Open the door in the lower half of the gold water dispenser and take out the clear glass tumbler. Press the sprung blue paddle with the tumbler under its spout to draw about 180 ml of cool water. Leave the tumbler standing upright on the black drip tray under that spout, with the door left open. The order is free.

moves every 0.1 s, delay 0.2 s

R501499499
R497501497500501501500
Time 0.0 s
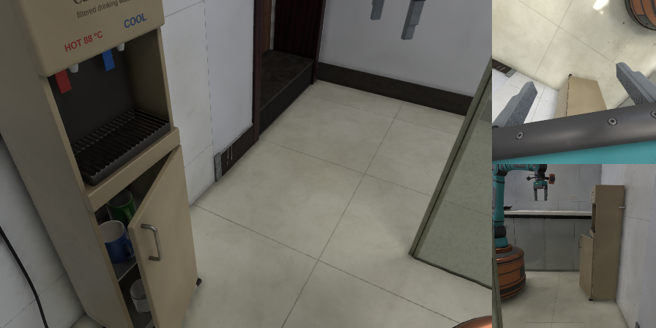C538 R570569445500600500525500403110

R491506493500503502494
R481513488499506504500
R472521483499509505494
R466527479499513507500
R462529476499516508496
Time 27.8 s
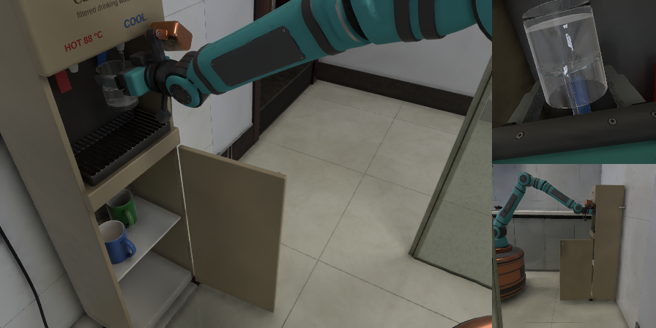C538 R421594446417518553446500416078

hold
hold
hold
hold
hold
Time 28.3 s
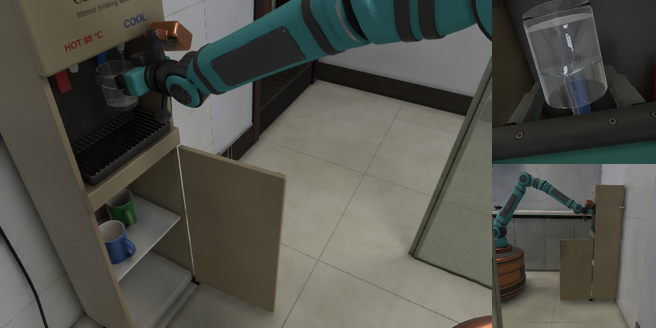C538 R421594446417518553446500416078

hold
hold
hold
R500495500
R505496496
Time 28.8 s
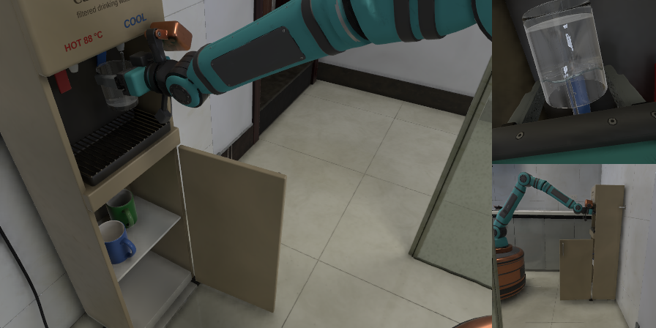C538 R421594446417518553446500416078

R512498493
R515505490
R515514491
R509525494
R505531497
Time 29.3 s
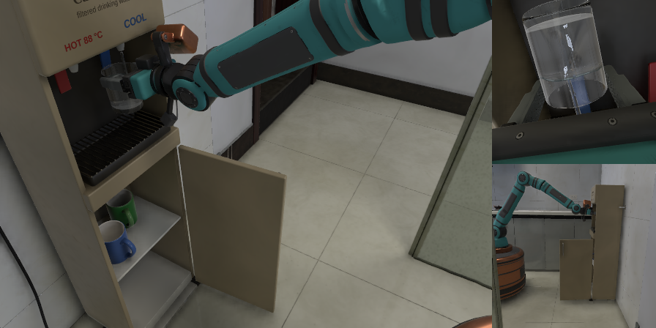C538 R425595444417517553446500416078

R502528499
R502520499
R502511499
R502507499
hold
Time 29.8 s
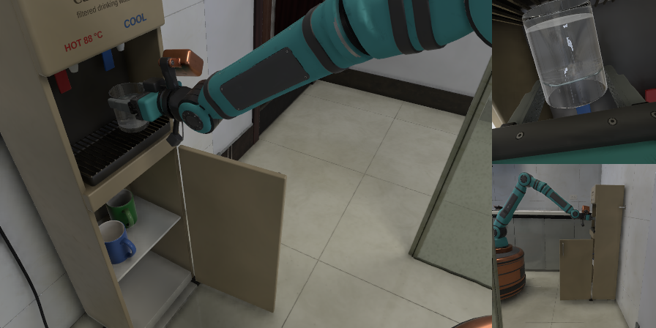C538 R426607443417517553446500416078

R501500500
hold
hold
R501498499
hold
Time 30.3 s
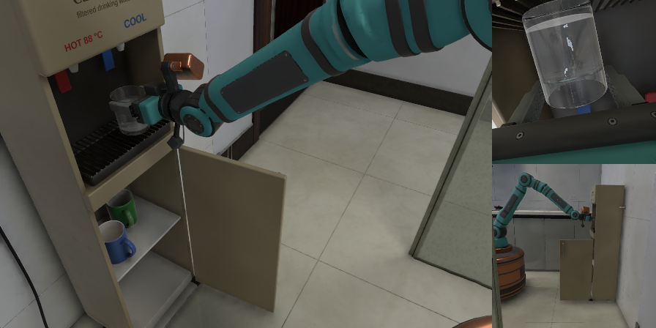C538 R426609443417517553446500416078

hold
hold
R501497499
hold
hold
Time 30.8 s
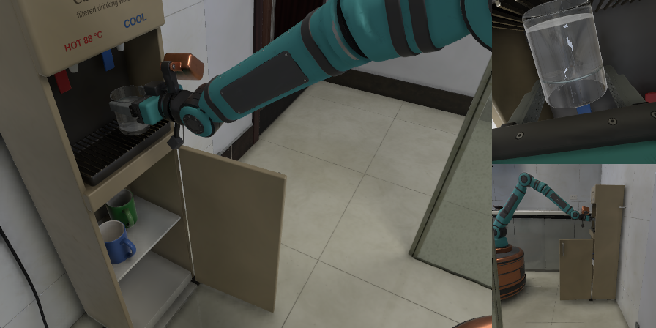C538 R426609443417517553446500416078

hold
R501498500500500500520
hold
hold
hold
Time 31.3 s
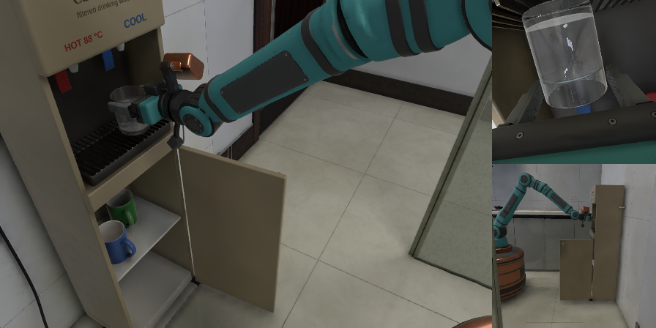C538 R426608443417517553446500416095

R503499498
R509499494
R519499488
R531498480
R542495474499500499500
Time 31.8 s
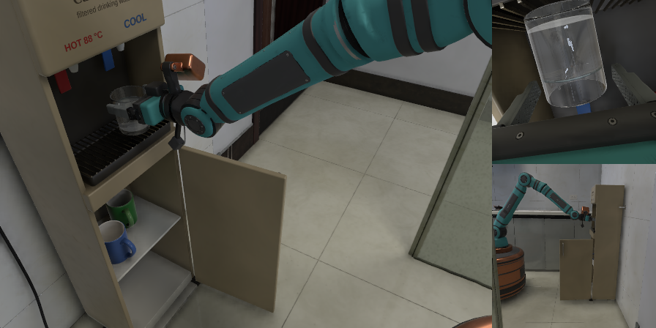C538 R428609442417517553446500416098

R549492469498500496500
R552489467496500493500
R550487468494500491500
R546487471493500490500
R536490478495500491500
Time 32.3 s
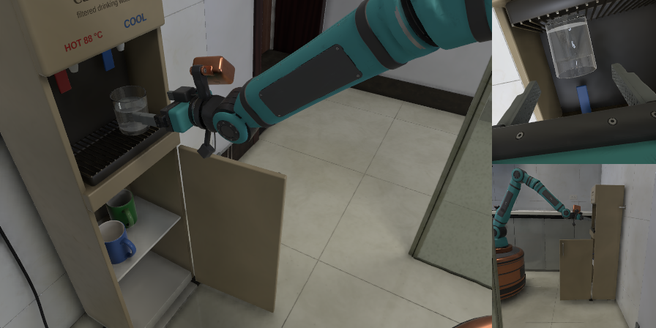C538 R446607430418523553446500416098

R525493484496500494500
R513496492
hold
R502497499500500499500
hold
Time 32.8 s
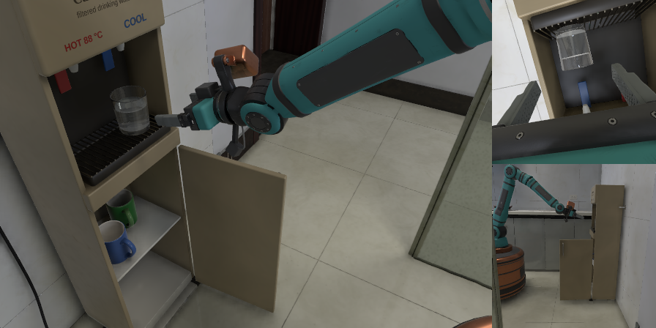C538 R458604422421533551446500416098

hold
hold
hold
hold
hold
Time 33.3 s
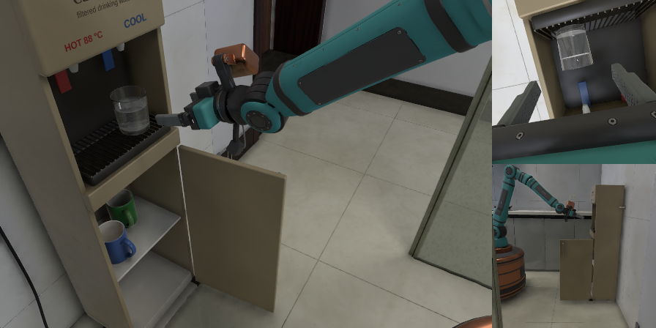C538 R458603422421534551446500416098

hold
hold
hold
hold
hold
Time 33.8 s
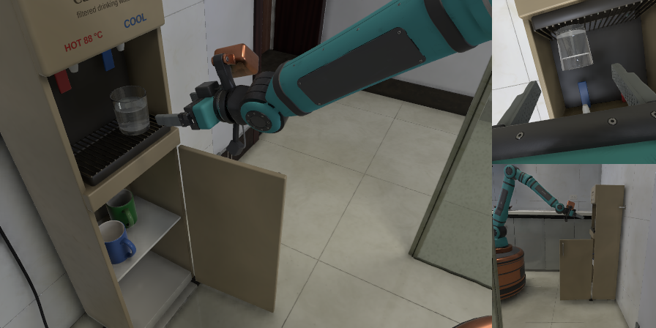C538 R458603422421534551446500416098

hold
hold
hold
hold
hold
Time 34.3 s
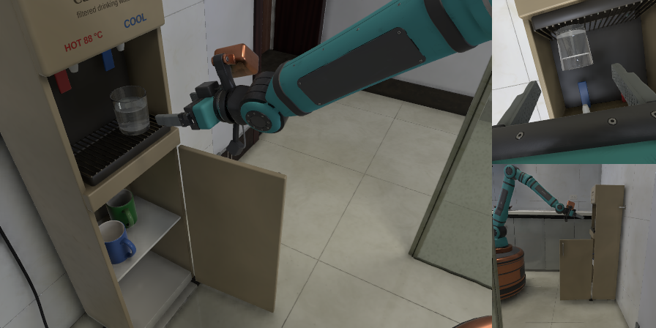C538 R458603422421534551446500416098

done
